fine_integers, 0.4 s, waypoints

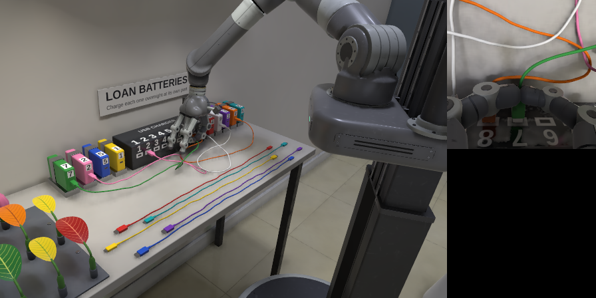R 532 -249 51, -2 11 -99, 44 89 9, 0, tips 0 -12 159, 30 94 176, 0 7 162, -30 94 176. Base. Camera 224 848 608, 16 -88 -46, -97 -22 8
53165,-24863,5088,-6934,-30176,-1594,0,0,-1246,15897,3034,9427,17638,0,677,16154,-3034,9383,17627,0,0,0

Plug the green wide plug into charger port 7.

54129,-25209,5211,-6403,-30276,-1582,0,0,1152,13997,3034,9384,17621,0,-2935,12853,-3034,9409,17614,13,0,-4
